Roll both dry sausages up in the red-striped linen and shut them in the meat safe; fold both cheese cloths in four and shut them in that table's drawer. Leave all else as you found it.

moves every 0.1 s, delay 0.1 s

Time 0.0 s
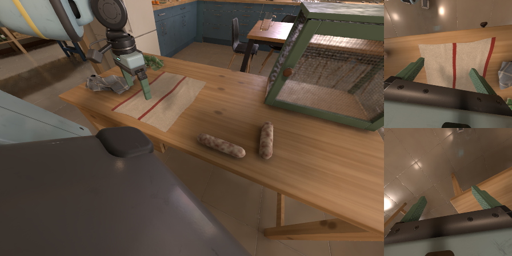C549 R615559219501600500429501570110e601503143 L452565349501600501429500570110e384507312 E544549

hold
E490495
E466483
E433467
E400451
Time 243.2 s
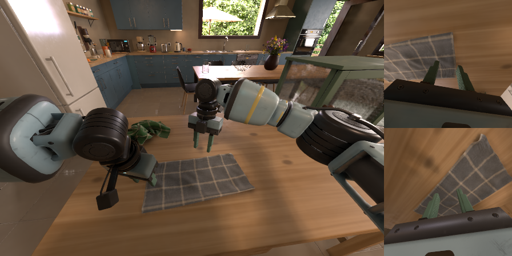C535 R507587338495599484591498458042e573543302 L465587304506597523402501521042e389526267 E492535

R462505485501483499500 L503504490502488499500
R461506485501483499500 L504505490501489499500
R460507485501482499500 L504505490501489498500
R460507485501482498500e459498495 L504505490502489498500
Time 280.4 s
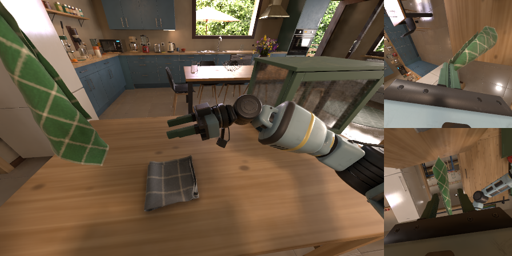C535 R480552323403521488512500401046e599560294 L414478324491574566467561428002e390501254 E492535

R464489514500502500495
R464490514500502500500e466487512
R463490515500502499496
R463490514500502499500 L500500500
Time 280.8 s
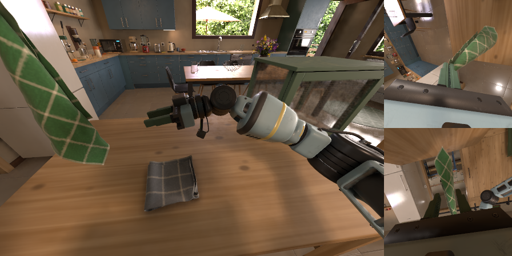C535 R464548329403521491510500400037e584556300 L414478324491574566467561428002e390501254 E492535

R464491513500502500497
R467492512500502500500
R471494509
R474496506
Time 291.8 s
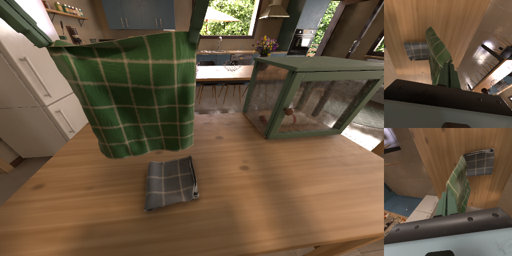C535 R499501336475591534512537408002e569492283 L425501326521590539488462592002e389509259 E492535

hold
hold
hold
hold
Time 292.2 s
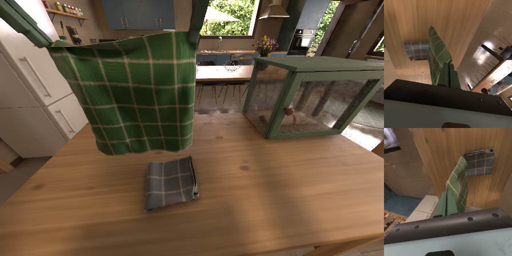C535 R499501336474591533512537408002e569492283 L425501326521590539488462592002e389509259 E492535

hold
hold
hold
hold
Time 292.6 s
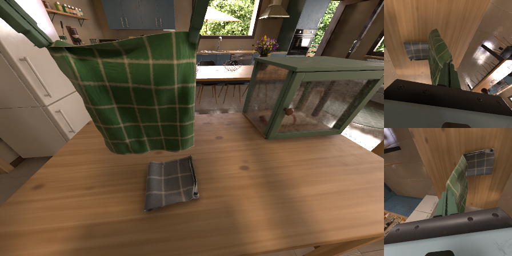C535 R499501336474591533512537408002e569492283 L425501326521590539488462592002e389509259 E492535

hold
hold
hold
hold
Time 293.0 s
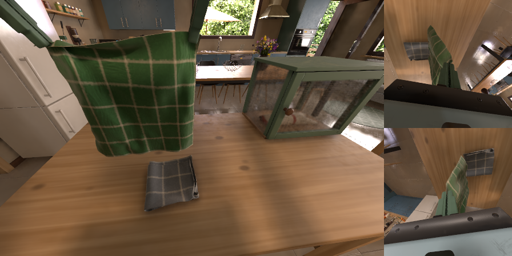C535 R499501336474591533512537408002e569492283 L425501326521590539488462592002e389509259 E492535

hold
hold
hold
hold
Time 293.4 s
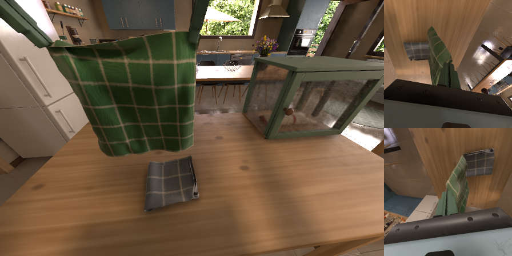C535 R499501336474591533512537408002e569492283 L425501326521590539488462592002e389509259 E492535

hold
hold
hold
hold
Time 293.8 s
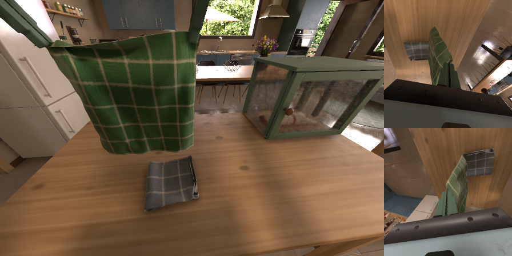C535 R499501336474591533512537408002e569492283 L425501326521590539488462592002e389509259 E492535

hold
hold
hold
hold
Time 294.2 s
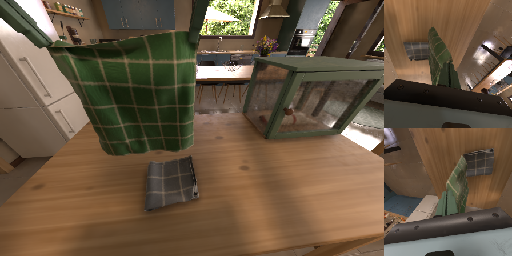C535 R499501336474591533512537408002e569492283 L425501326521590539488462592002e389509259 E492535

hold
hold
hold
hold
B500502500
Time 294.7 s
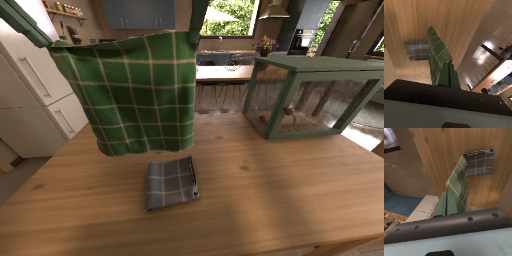C535 R499501336474591533512537408002e569492283 L425501326521590539488462592002e389509259 E492535

B500506500
B500511500
B500516500
B500521500
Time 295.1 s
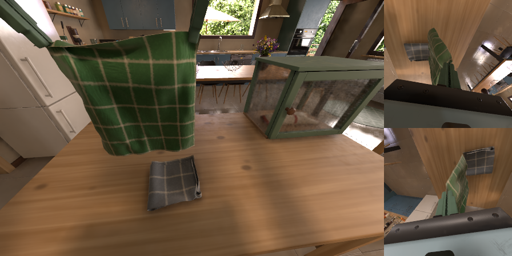C535 R499501336474591533512537408002e569492283 L425501326520590539488462592002e390509259 E492535

B500525500
B500528500
B500531500
B500534500
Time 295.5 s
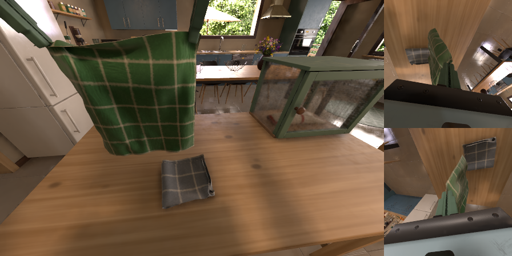C535 R499501336474591533512537408002e570492283 L425501326521590539488462592002e391509259 E492535

B500536500
B500537500
B500537500
B500537500
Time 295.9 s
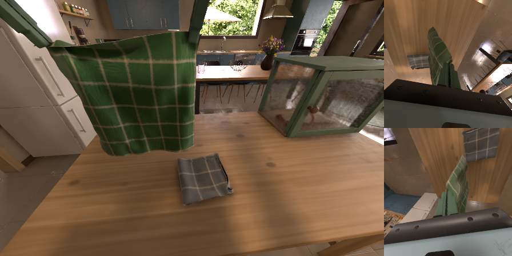C535 R499501336474591533512537408002e571492284 L425501326521590539488462592002e392509259 E492535

B500535500
B500533500
B500531500
B500528500
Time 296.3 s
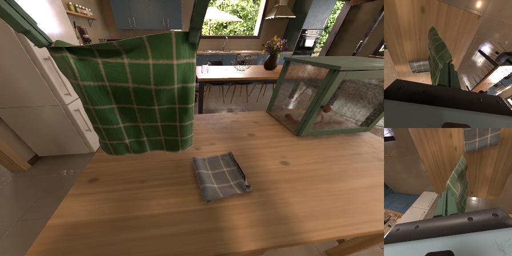C535 R499501336475591533512537408002e571492283 L425501326521590539488462592002e391509259 E492535

B500524500
B501520500
B501515500
B500510500
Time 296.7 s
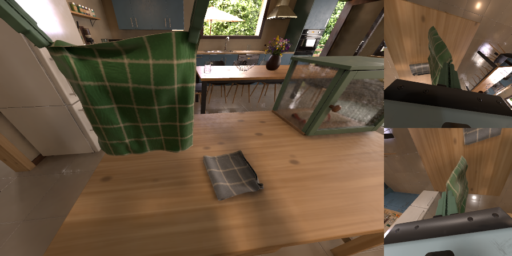C535 R499501336475591534512537408002e570492283 L425501326521590539488462592002e391509259 E492535

hold
hold
hold
hold
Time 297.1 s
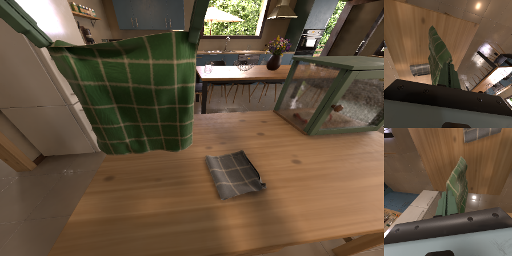C535 R499501336474591533512537408002e569492283 L425501326521590539488462592002e389509259 E492535

hold
hold
hold
hold
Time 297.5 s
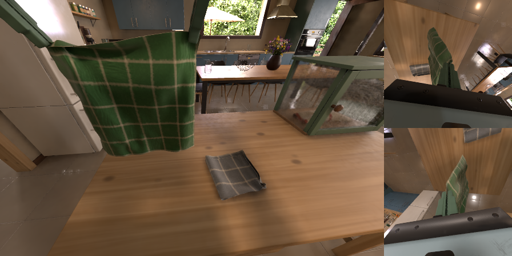C535 R499501336474591533512537408002e569492283 L425501326521590539488462592002e390509259 E492535

hold
hold
hold
hold
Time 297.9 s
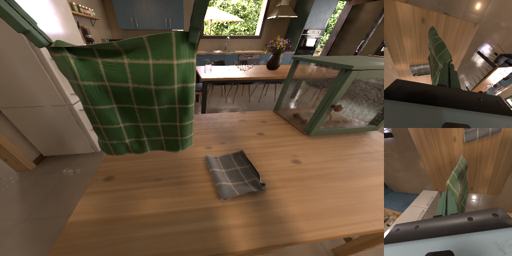C535 R499501336474591533512537408002e569492283 L425501326521590539488462592002e389509259 E492535

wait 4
R500501502 L500502502
R500503504 L499504504
R499505508499500501500 L498508507499500501500
R499507511499499502500 L497511510499499502500
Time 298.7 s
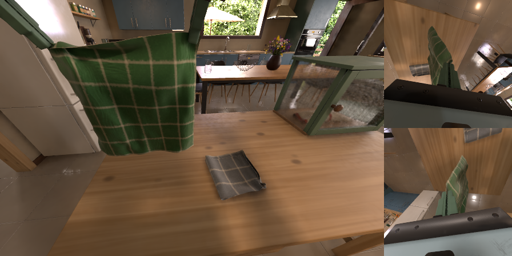C535 R499502337474591533512537408002e569493284 L425502327521590539488463592002e389510259 E492535

R499508514499499502500 L496514513498499502500
R499509516499499502500 L496516515498499502500
R499511514498500502500 L497517513498499501500
R500513509498500501500 L497518508498499501500
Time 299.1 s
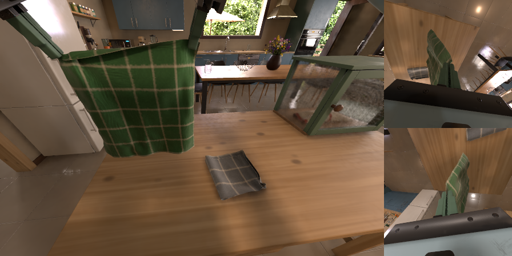C535 R499505343472591531513536407002e567496286 L423508332518591537488465593002e391512262 E492535

R501515502498500501500 L498519501498500501500
R501517495497499500500 L499520494498500501500
R502520488497499500500 L501521487497500500500e484507490
R503522482496500500500e520506501 L502522483496500499500e481505487
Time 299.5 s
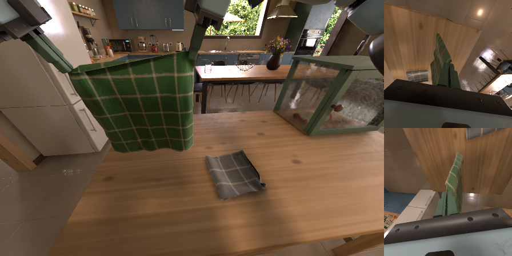C535 R499511344470591527513532406002e569499289 L423516334516592535487467594002e389516262 E492535

R504522478496500500500 L503522478496500499500e481509486
R504521476496500499500 L503522476496500500500
R504522474495500499500 L503522474495500500500
R504522472495500499500 L503522472494500499500
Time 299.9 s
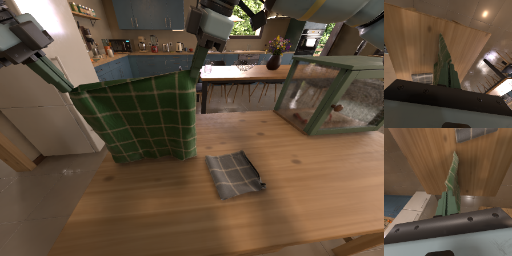C535 R500521335471593523513528405002e578502289 L424526325517594530487472595002e381520257 E492535

R505522472495500499500e516514504 L503522472495500499500
R505522472495500499500e514516505 L503522471495500499500
R504522472495500499500e513513503 L504522471495500499500
R504522472495500499500e513508500 L504522472495501499500
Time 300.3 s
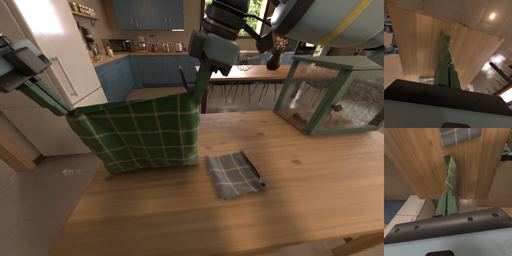C535 R502531323472594517513521403002e585507290 L425535313518595524486478597002e374526251 E492535

R504521472495500500500 L503521472495501500500
R504522472495500500500 L503522471495500500500
R505522472495500499500 L504521472495500499500
R504521473495499499500 L504521473495500499500
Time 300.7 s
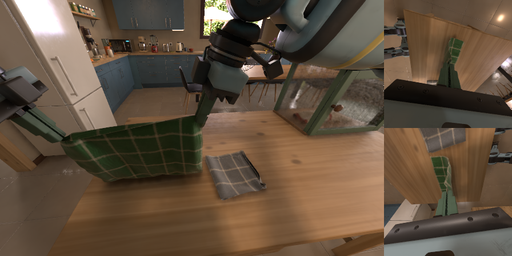C535 R503540311472595511513515402002e591511290 L427545301518597517487485598002e369531246 E492535

R504519474495499499500 L503520473495500499500
R504518475496500499500e507504499 L503518474496500499500e492505484
R504517476496500499500e508503498 L503516476496500500500
R504516477496500500500 L503515477496500500500
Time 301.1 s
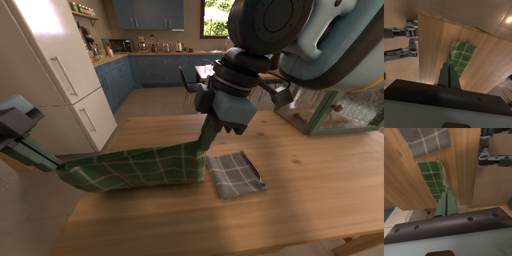C535 R505549300473596505513509401002e594514290 L429554290520597511486491599002e365534239 E492535

R503515479496500500500 L503515478496500499500
R503514480496500499500 L502515479496501499500
R503513481497500499500 L502513481
R503511484497500499500 L502511484497500500500
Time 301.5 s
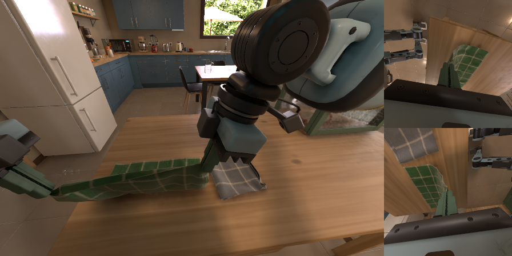C535 R506555291474596500513503401002e596516290 L430560280520598506487497599002e362537234 E492535

R502508488 L501508488
R501505493 L501505493498500500500
R500502497499500500500 L500502497
hold
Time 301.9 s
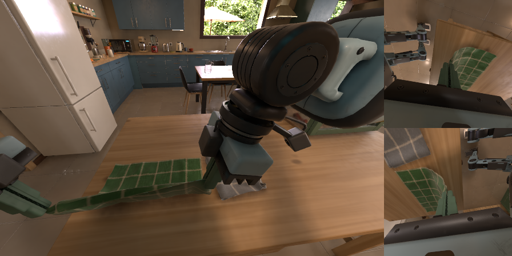C535 R507559285474597497513501401002e597518290 L431564275521598503486500599002e361538232 E492535

R500500500
hold
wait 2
R501502502 L500502501
R501505504499501499500 L500504504499501499500
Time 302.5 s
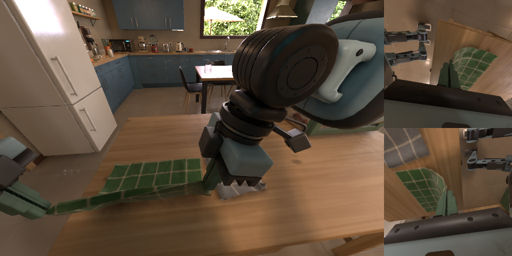C535 R507559285474597497513500401002e597518291 L431564275521598503487500599002e361538232 E492535

R500508507497502497500 L499507508497502498500
R500511510496502497500e495503503 L499510511495503498500
R500513515495502497500e496506504 L499512515495503498500
R500514519494502497500e494510506 L499513519494502498500
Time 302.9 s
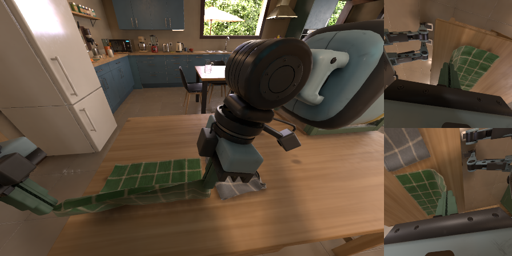C535 R507562288477597494511496401002e596519292 L431567278523597498489504599002e362540234 E492535

R500514521493501498500e494511506 L499512522494501499500
R500513523493501499500 L499511523494501499500
R499511524494501499500 L499511523494501500500
R499512524494500499500 L499511523494500500500e510502518
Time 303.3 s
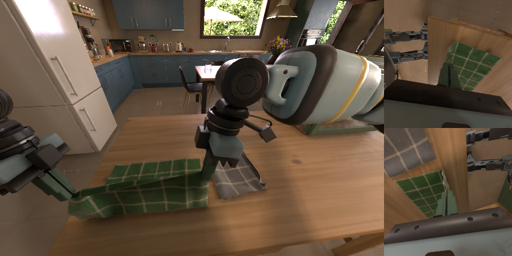C535 R507568297480597484509486401002e594524294 L430572287525596489492514599002e365542241 E492535

R500514523494500499500 L499512522494500500500
R500515522494500500500 L499513521494500500500
R499517522494500500500 L499515520494500500500
R499518521494500499500 L498515519494500500500
